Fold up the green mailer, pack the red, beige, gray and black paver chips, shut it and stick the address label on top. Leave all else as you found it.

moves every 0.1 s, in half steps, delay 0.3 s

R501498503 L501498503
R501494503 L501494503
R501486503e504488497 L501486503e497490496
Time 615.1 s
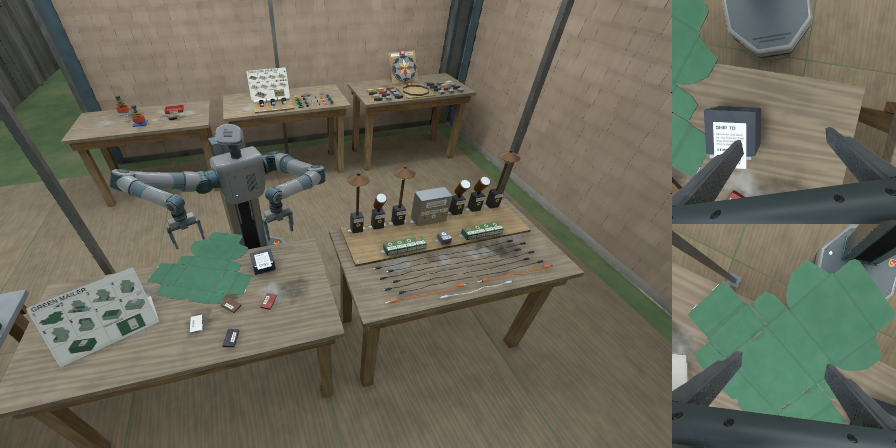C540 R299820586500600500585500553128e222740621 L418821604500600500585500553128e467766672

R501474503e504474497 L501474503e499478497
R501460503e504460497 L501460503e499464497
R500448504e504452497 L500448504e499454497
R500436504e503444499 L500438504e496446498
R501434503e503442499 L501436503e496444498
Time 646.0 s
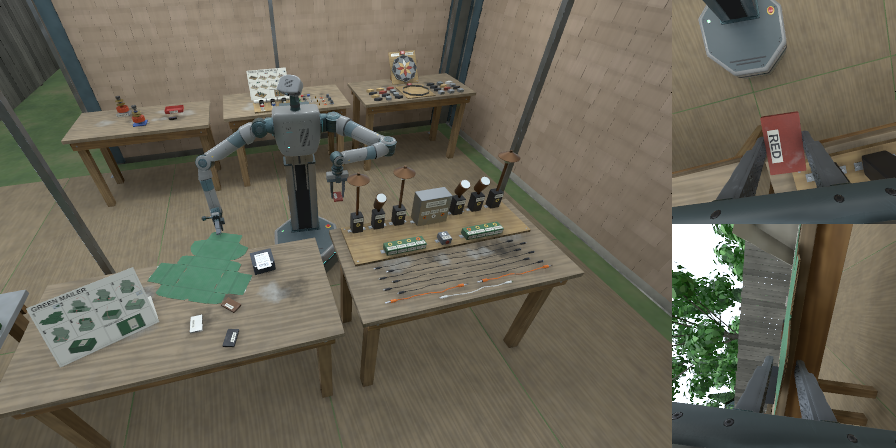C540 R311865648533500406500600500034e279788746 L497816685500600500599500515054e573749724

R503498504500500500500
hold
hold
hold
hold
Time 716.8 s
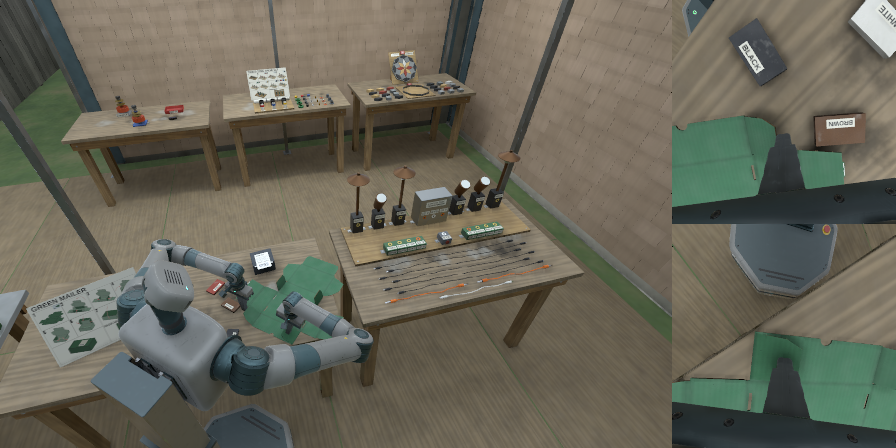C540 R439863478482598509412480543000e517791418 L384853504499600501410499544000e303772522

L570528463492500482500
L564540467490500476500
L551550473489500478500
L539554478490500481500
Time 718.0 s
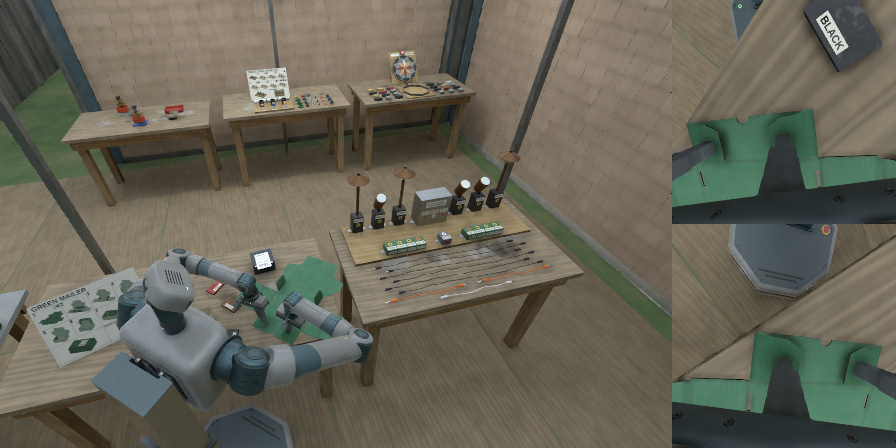C540 R439863478481598509412479543000e517791418 L409863492519598491412520543000e315785519

R529438484492500482500 L468440517509500516500
R546432475489500478500 L452436521511500522500
R563440469487500477500 L435442531513500523500
R571452466489496478500 L426454530511500522500
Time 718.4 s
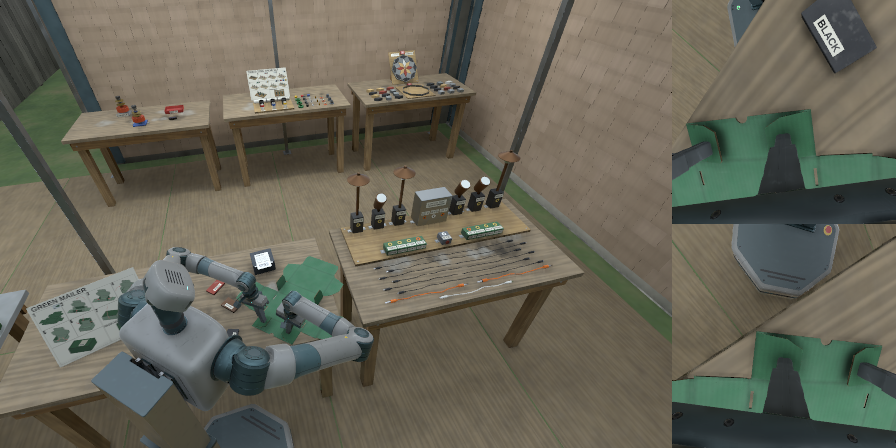C540 R440861477484598508412482543000e517789419 L408860493516598492411518543000e316782520

R563460494493474484500 L434476512505500516500
R543464530498446492500 L450496486499500511500
R516470570499416497500 L466510467493500508500
R494480597502396501500 L472516459490500506500
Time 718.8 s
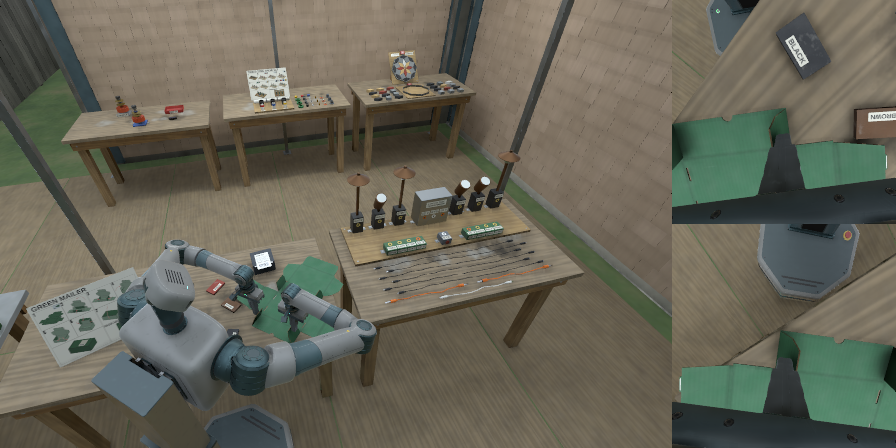C540 R448851474495600503410495544000e520781422 L400851497505600498410505544000e315774523

R468498608507388504500e460470572 L478518456487500507500e499510497
R447514608514388508500 L483520456485500506500
R423530602522392514500 L489520457485500506500
R409538598528394520500 L495520459487500507500
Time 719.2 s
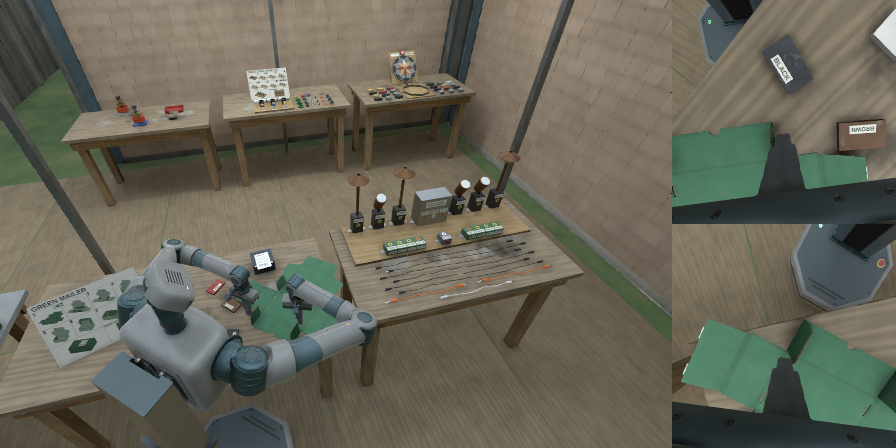C540 R455845482500600500400500502000e520774427 L391851494498600497410500544000e312774523

R398546594530394521500 L508520465490500506500
R402544587530400521500 L517520473493500505500
R429532562521430516500 L517514482
R465516531513464509500
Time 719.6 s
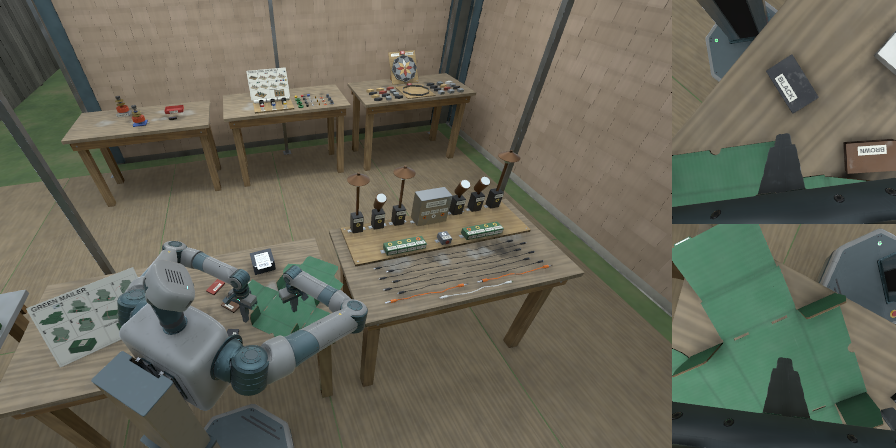C540 R443849501490599507420496440000e512773438 L388854487494599488410500544000e313776522

hold
hold
hold
hold
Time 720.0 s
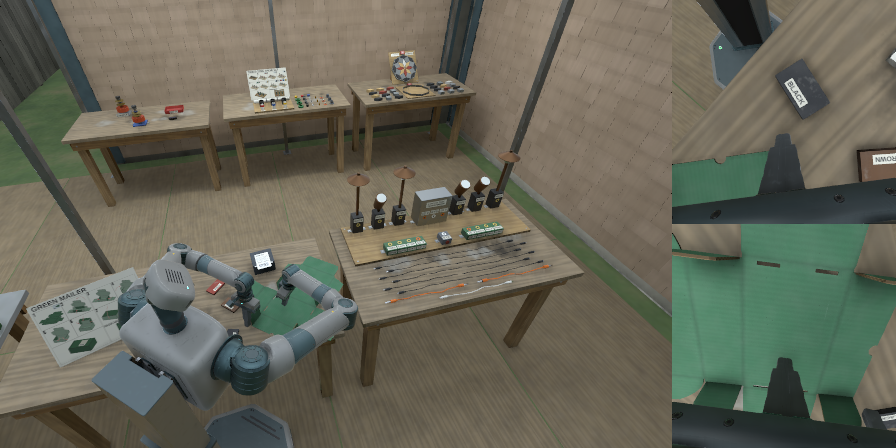C540 R431856513476596511456499410000e504778443 L391857483492599485410499544000e317779522

hold
L500498500
L500498500
hold
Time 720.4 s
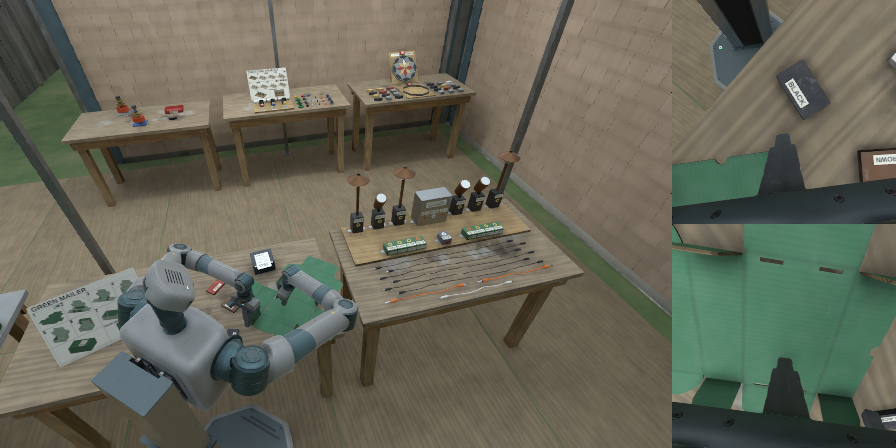C540 R430856513475596512457500410000e504779443 L391857483492599485410500544000e317779522

R499498497
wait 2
R499512497500500500540
R500524496500500500540e492510502 L500498500
R500532496500500500540e492512502 L501498503
R500530496501500498540 L503498504
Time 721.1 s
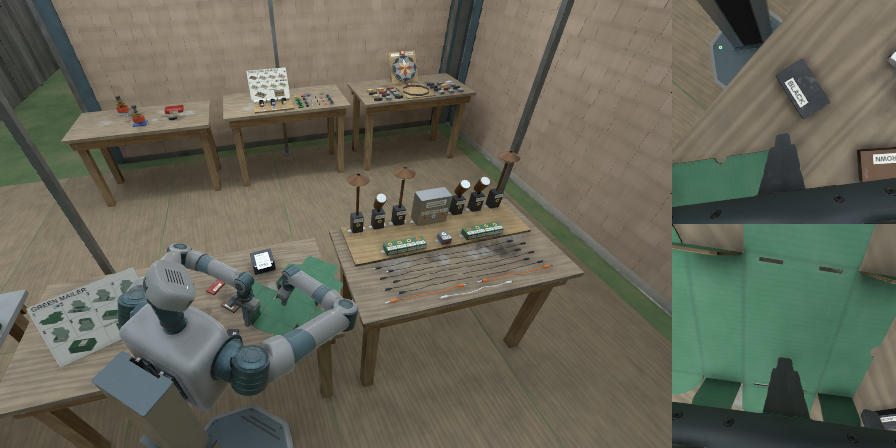C540 R430856513475596512456500410000e504779443 L391857483492599485410500544000e317779522

R499526497501500498540 L503500504
R499520497500500500522 L503498504
R501518498 L503498504
R501516498 L504498502
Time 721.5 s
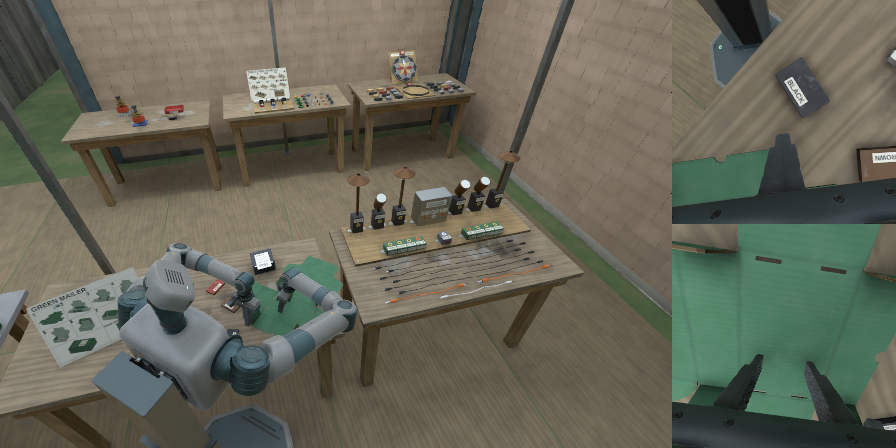C540 R430861513475596512456500410078e503780443 L391857484492599485410500544000e317779522

R501514498 L504498502
R499516497 L503498504
L503500506
L505498512
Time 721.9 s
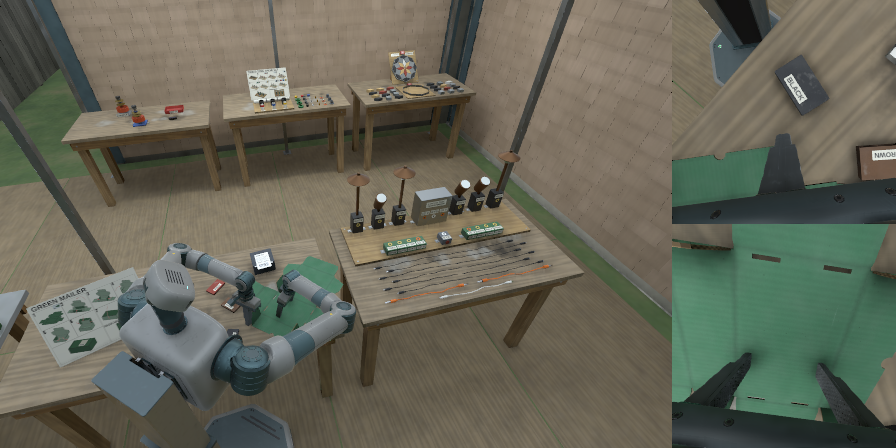C540 R430864513475596512456500410100e503782442 L391857485492599485410500544000e317779522

L507484516
L511468522
L517454535
R500516496 L524446548
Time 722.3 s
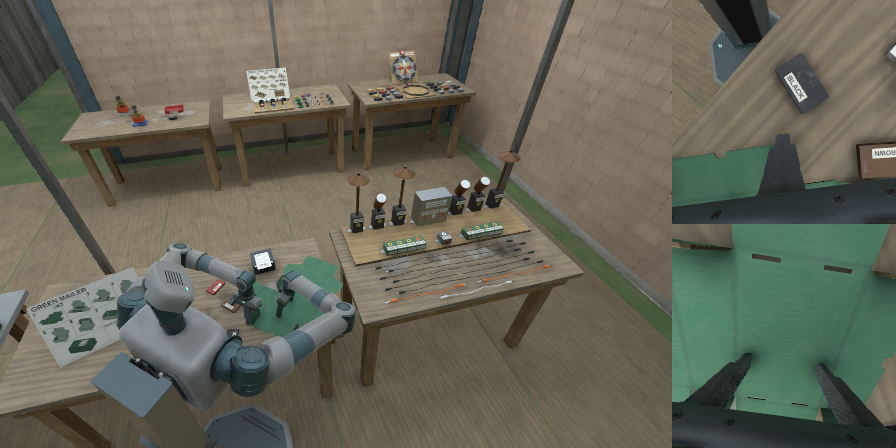C540 R430864513475596512456500410100e502782442 L392857486492599485410500544000e318779522

L531446563
L536454572e520460513
L540472581e524468511
L542488585501500498500e530478507
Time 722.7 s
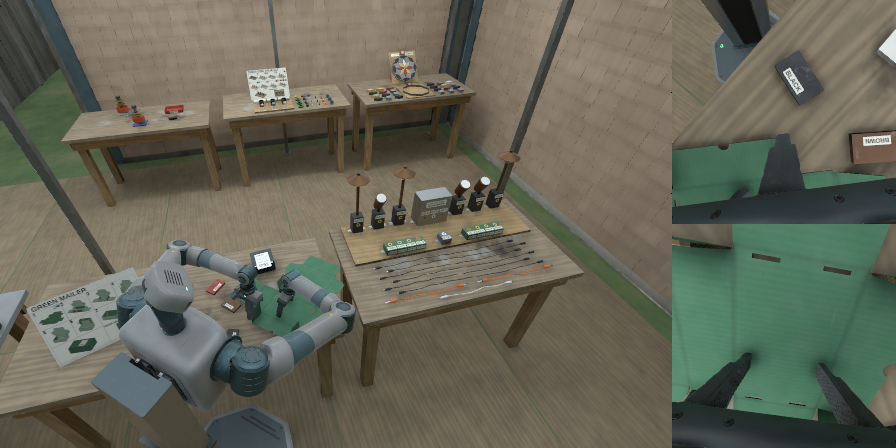C540 R430864513475596512456500410100e502782443 L394851490492598484410500544000e319775523

L538506580
L530522569
L518526546
L505522521
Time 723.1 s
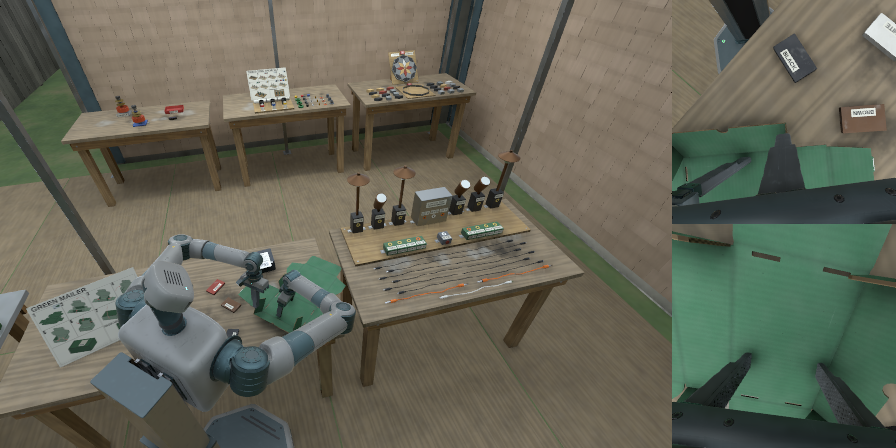C540 R431864513475596512456500410100e502782443 L401843503492598484410500544000e323768525

L484510480
R498516495 L467496443
L457490417
L458488420500500500500
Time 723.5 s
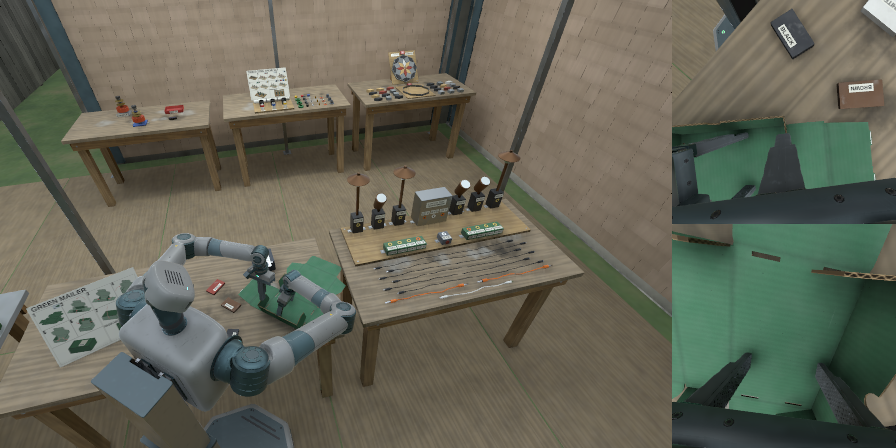C540 R431864513475596512456500410100e502782442 L405844512493599485410500544000e326768526

L485478482510500494500
L513466555522500489500e492468507
L539466608527500488500
L550474626525500488500
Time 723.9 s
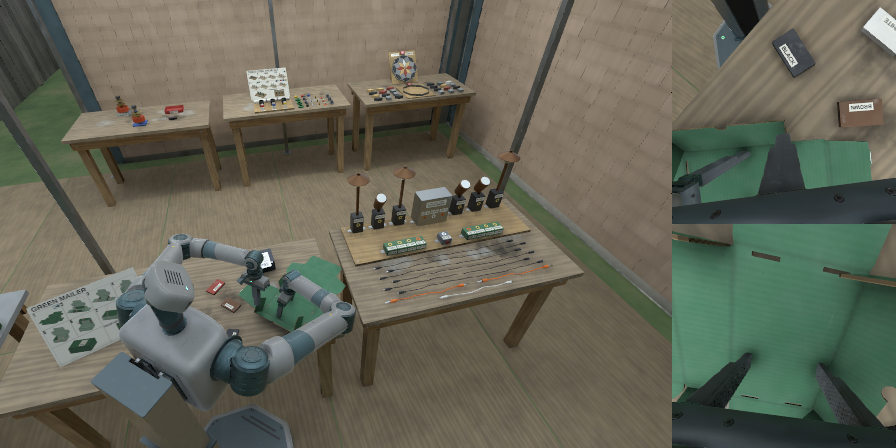C540 R431864513475596512456500410100e502782442 L400843502493599485410500544000e321768525

L556488627519500490500
L559498626516500493500
L563504626515500494500e546492503
L564508624515500494500e556494501
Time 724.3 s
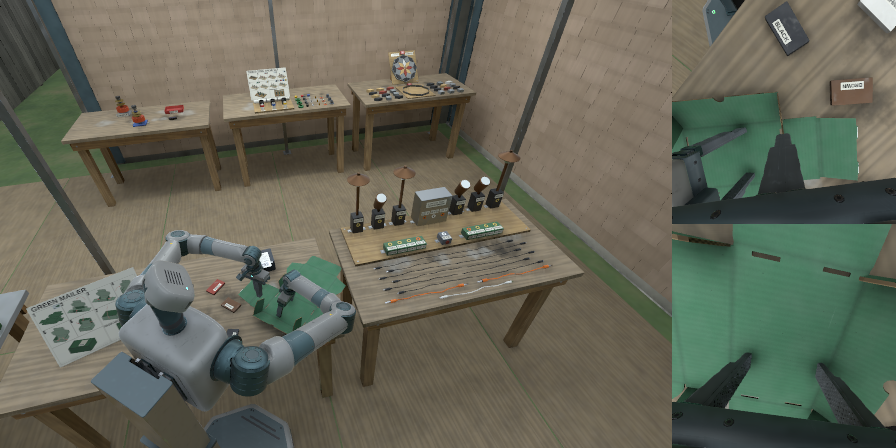C540 R431864513475596512456500410100e502782442 L404838515499600499410500544000e321763527

L564512624515500494500e560498499
L562522619513500493500e562508495
L561540609513500493500e571522491
L556562593510500494500e574534486
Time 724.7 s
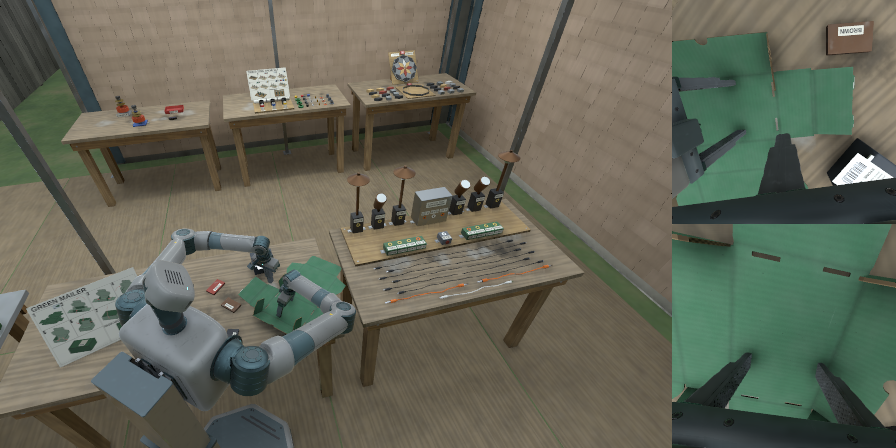C540 R431864513475596512456500410100e502782442 L415838537503600507410500544000e328762527

L541586562509500496500e558544482
L522596530
L503580499
L491544479
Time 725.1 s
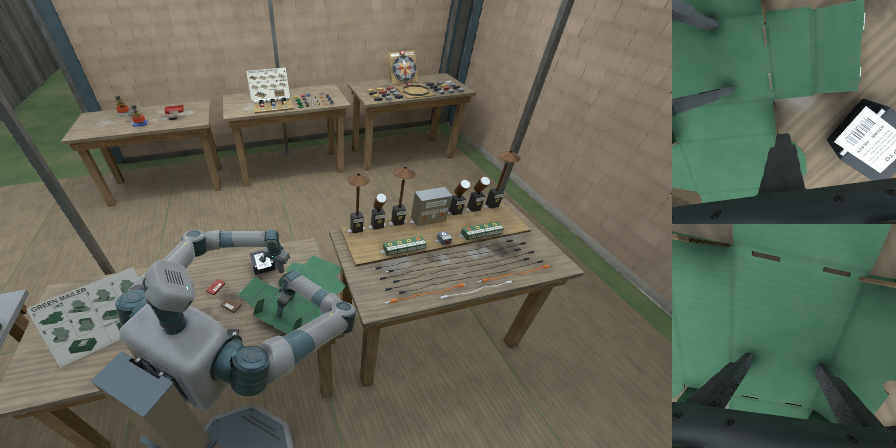C540 R431864513475596512456500410100e502782442 L425844557506599513410500544000e340764526

L484518466
L479498459
L479476452
L473458442
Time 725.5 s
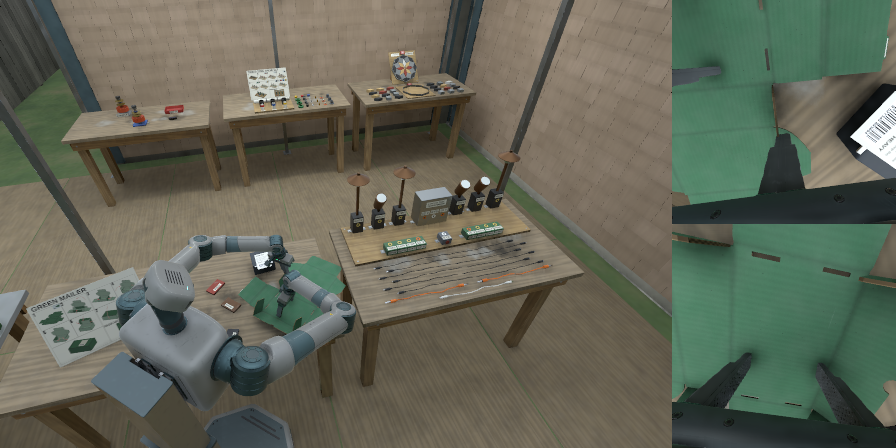C540 R431864513475596512456500410100e502782442 L429853562508598517410500543000e344769524

L467456427
L461464417
L458480411e454490504
L457496408
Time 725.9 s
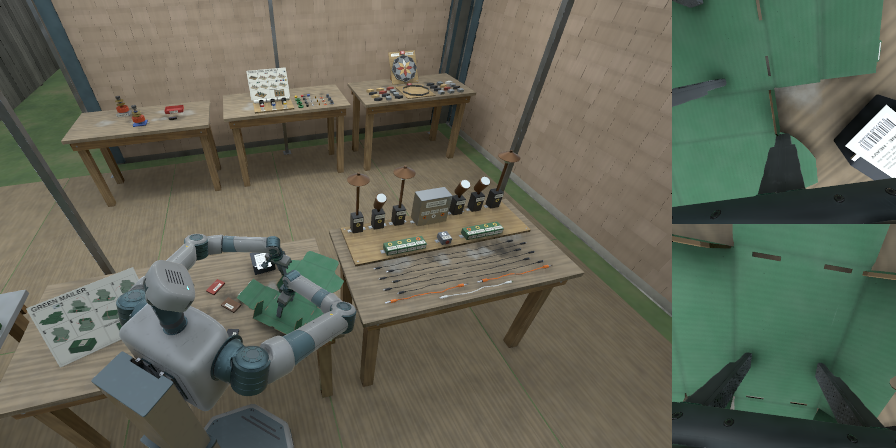C540 R431864513475596512457500410100e502782442 L426849556508598518410500543000e338768525

L460512414
L465522426
L475522450
L484518471
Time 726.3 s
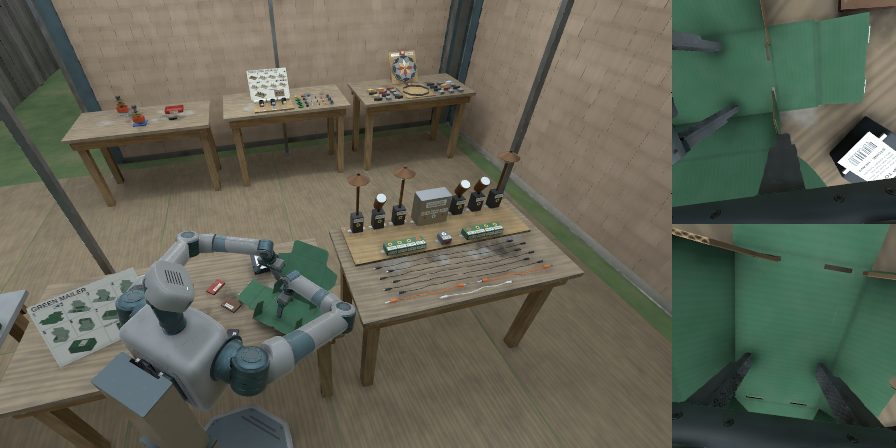C540 R431864513475596512457500410100e502782442 L420843545508598518410500543000e330765526

L493510484
hold
hold
hold
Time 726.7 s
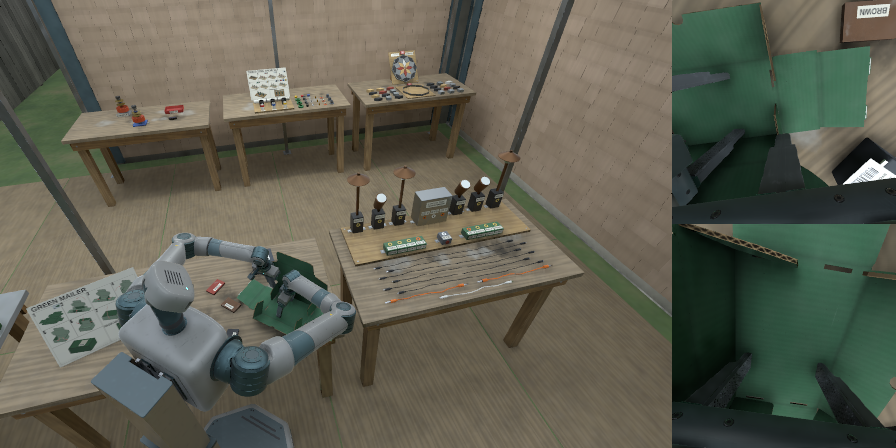C540 R431864513475596512457500410100e502782442 L415846533508598517410500543000e326767526

R512478491500502500470
R528442481
R544408474501500498500
R551398466499500497500
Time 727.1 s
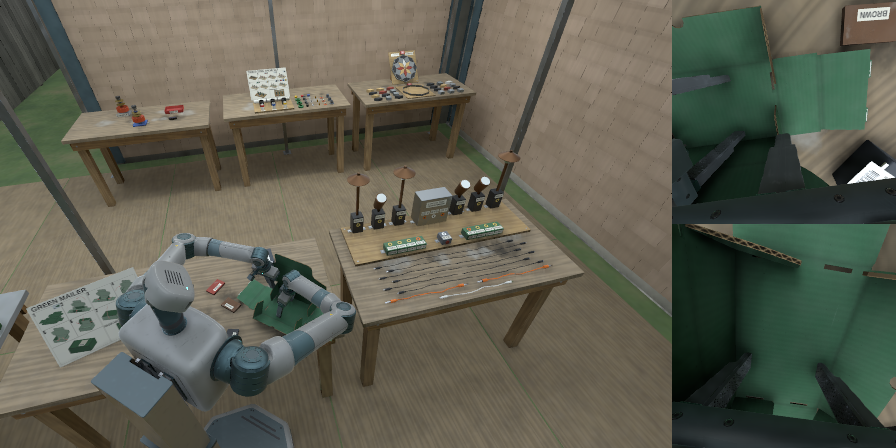C540 R431864513475596512457500410100e502782442 L415846533508598516410500543000e326767526

R558410449494500490500
R566428434489500483500e544436478
R567444420487500477500e539440478
R565460410487500474500e536450476
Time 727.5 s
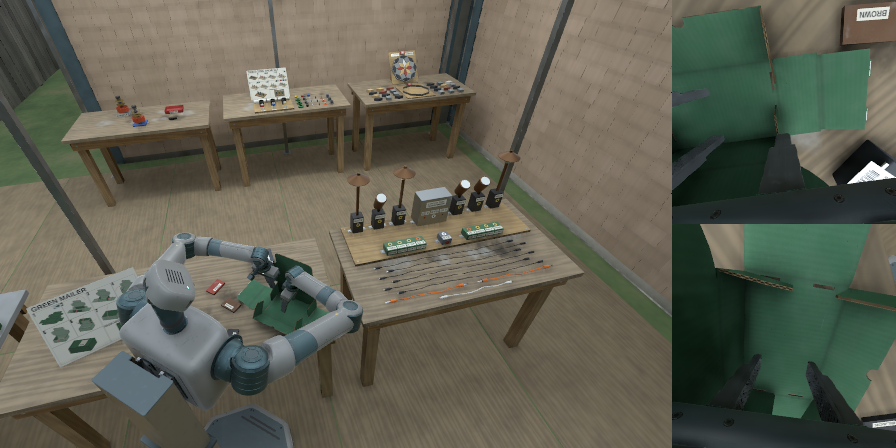C540 R436854510476596512456501410070e510775439 L415846533508598516410500544000e326767526

R548484401487500477500e527472476
R530506396488500480500e523490474
R518528409491500484500
R515534435492498486500
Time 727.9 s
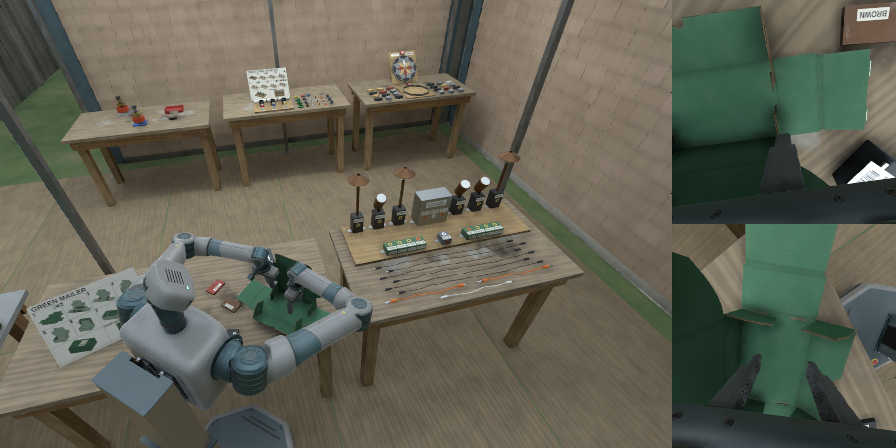C540 R448841497488599507456501410070e518765434 L415846533507598516410500544000e326767526

R520524481
R524506522
R530496553
R532500566
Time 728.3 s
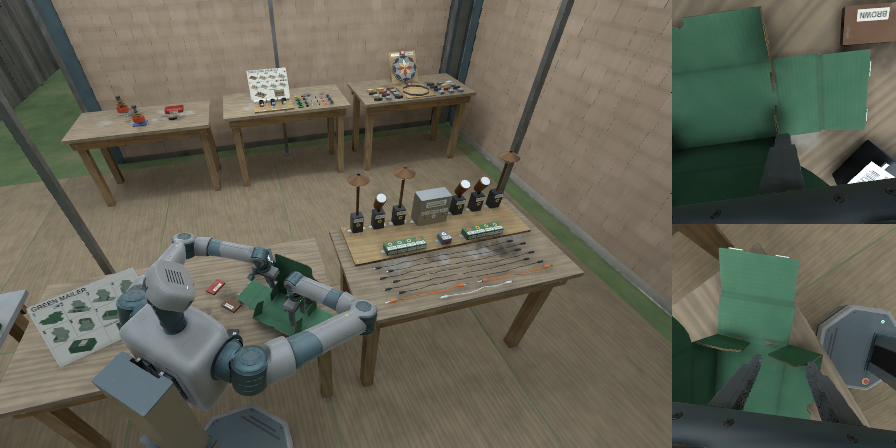C540 R453844481498600501456501410070e521765430 L415846533507598516410500544000e326767526

R534508567
R531516560 L499504497
R524522548
R517526532
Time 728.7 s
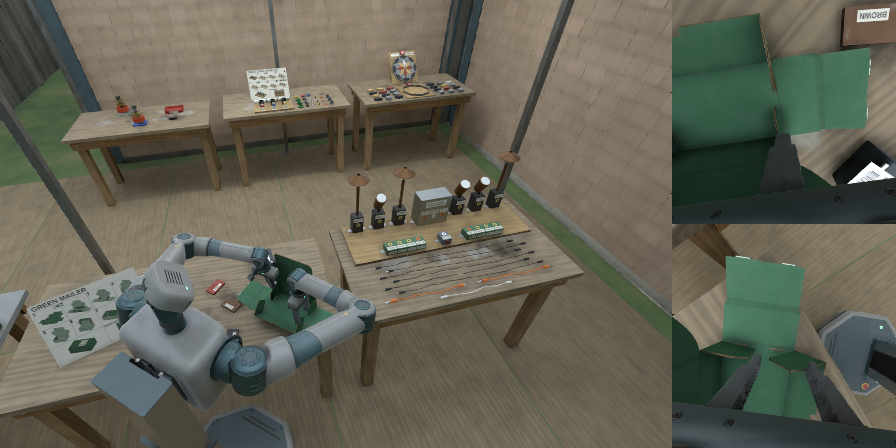C540 R456844486500600499457499410070e520763432 L415846533507598516410500544000e326767526

R509526516
R502526505
R489524503
R479522505 L494500499
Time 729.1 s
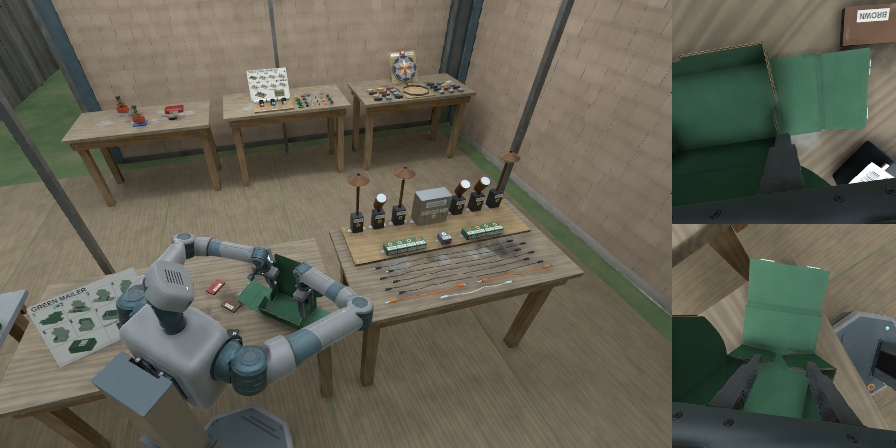C540 R461845496499600498457498410070e518764434 L415846533507599516410500544000e326767526

R478520502 L470484501504500497500
R488520498 L438466505506500497500
L408468509513500493500
L389482512516500493500e378486485
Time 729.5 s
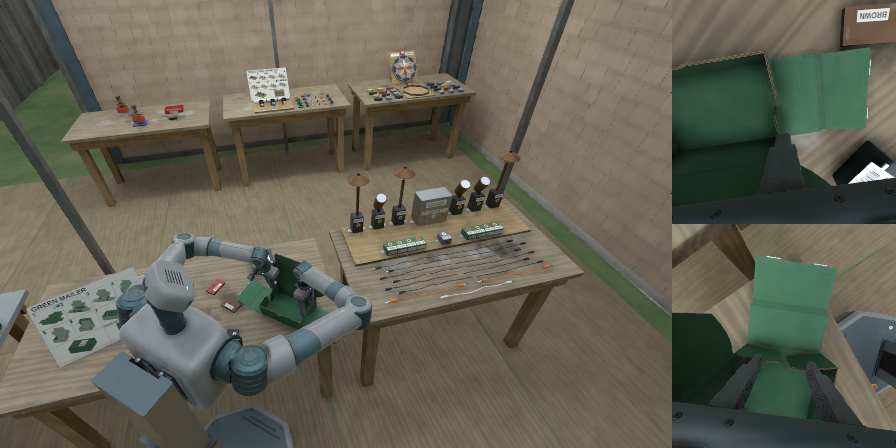C540 R461846499499600499457499410069e516764436 L415846533507598516410500544000e326767526

L378502515518500492500e368492475
L373508519518500492500e362494465
L376510518521500491500e360496455
L376510518521500491500e362492447
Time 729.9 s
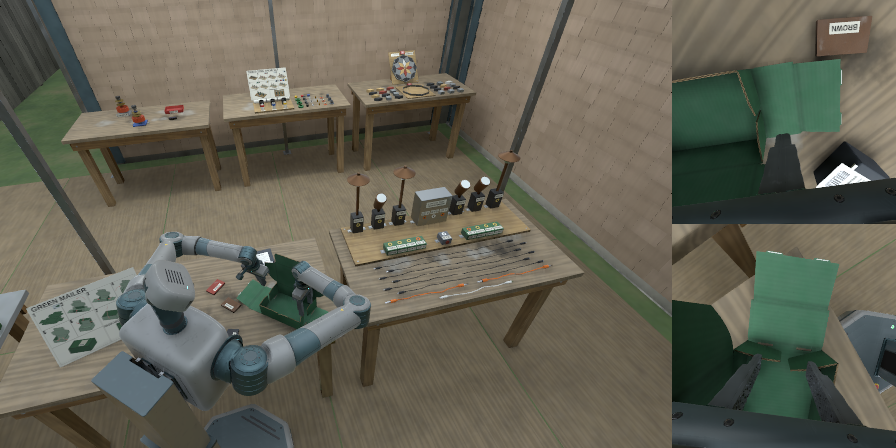C540 R460846499500600499457499410069e516765437 L404842534510597521410500544000e310765525

L379512516519500490500
L387520515518500492500
L415542510515500494500
L445562504511500497500
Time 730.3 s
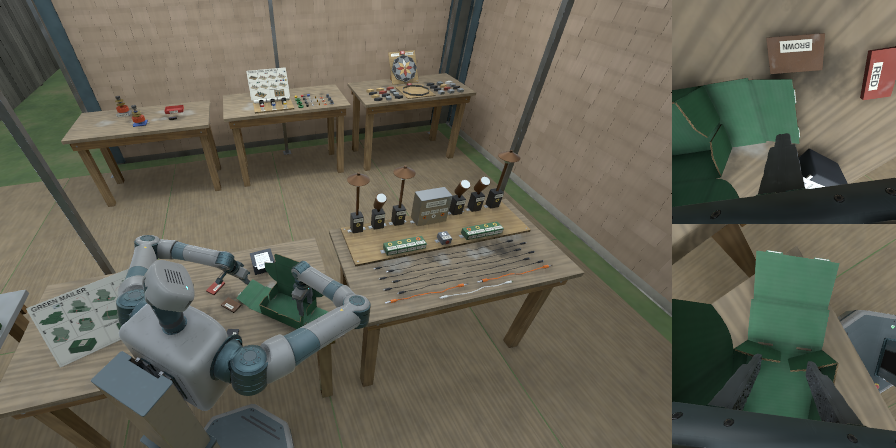C540 R460847499500600500457500410069e516765437 L382843538515594532410500544000e285764518

L475552500
hold
L501506498
hold
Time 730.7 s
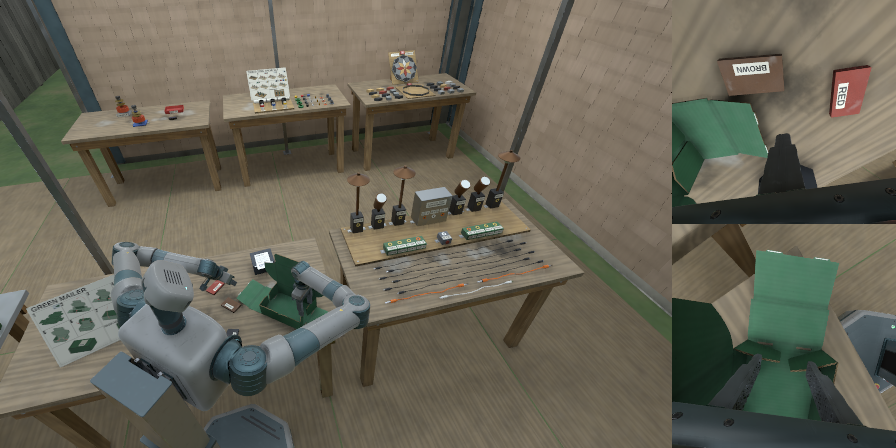C540 R459846499500600500457500410069e516765437 L363850540520589542410500544000e269765508

hold
hold
hold
hold
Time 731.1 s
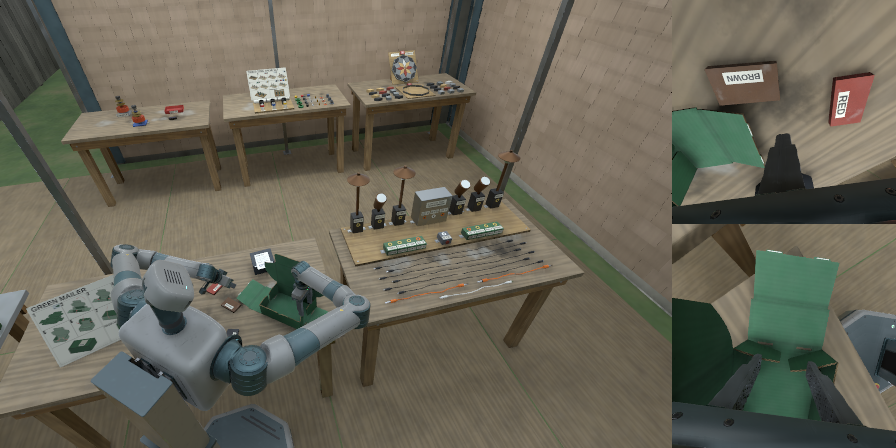C540 R459847499500600500457500410069e516765437 L362854540520588543410500544000e268766507

L504496497
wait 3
L503510495500498500540
L505524491500498500540
L505532491500498500540
L504532493500498500511
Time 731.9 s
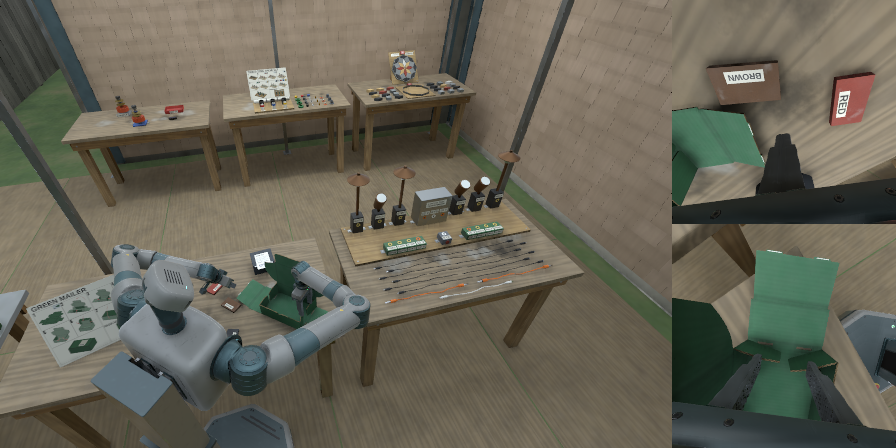C540 R459847499500600500457500410069e516765437 L362854540520588543410500544000e268767507

L510516494
L516500491499500497500
L528476486494500485500
L537462482488500473500e479478493
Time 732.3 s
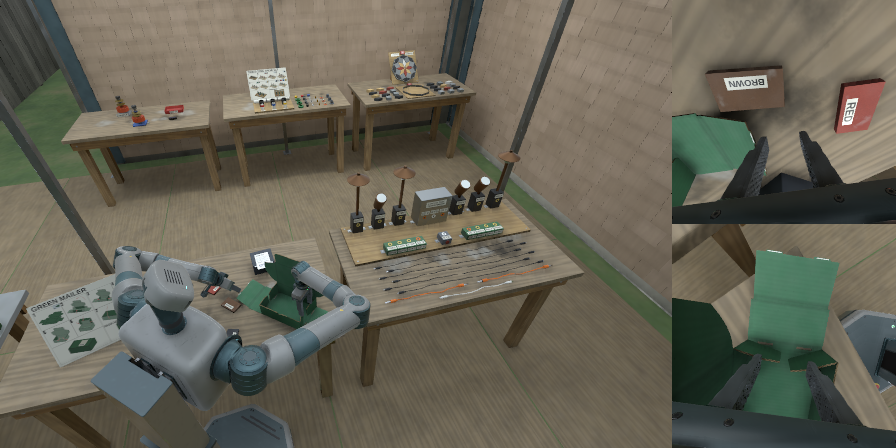C540 R459847499500600500457500410069e516765437 L362858539520588543410500543048e270769507

L548456476482500463500
L557462472480502457500
L566476468480502457500
L570488468480500457500
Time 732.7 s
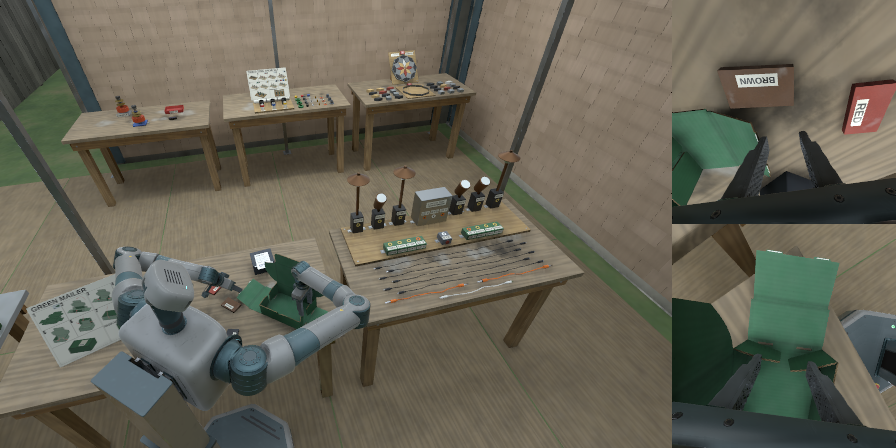C540 R459847499500600500457500410069e515765437 L366857538525588540409507542047e269769507

L566494468480500457500
L561492472480500457500
L564478467482500458500
L575464464483500461500
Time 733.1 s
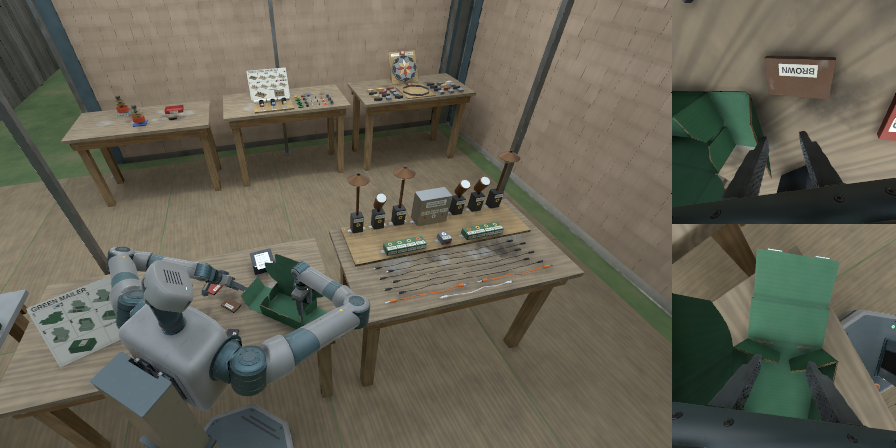C540 R459847499500600500457500410069e515765437 L376852533547583530415534540048e265768504

L590458456485500469500e524524511
L599462452491502479500
L602476451497502494500
L597492453502502505500
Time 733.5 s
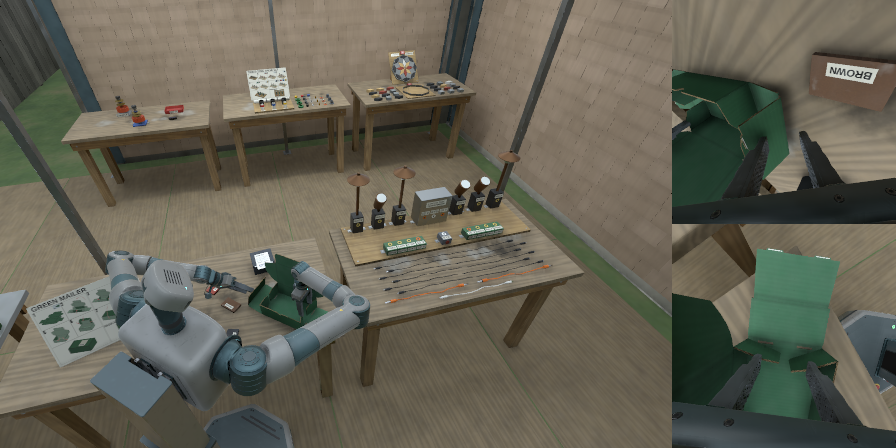C540 R459847499500600500457500410069e516765437 L387849528567571521426558534048e263771502

L579508461508500518500
L557520472515500531500
L533524482517500539500e602518543
L517522489520500543500e599506543
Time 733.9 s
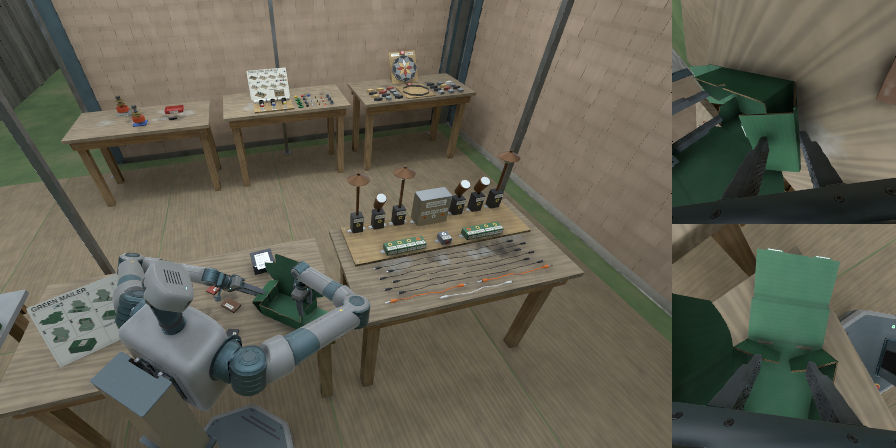C540 R459847499500600500457500410069e516765437 L402844521572567518432566532048e273779506

L507522495520500543500e600502539
L504522497520500543500e602504534
L504524497520500543500e605504528
L504524497520500543500
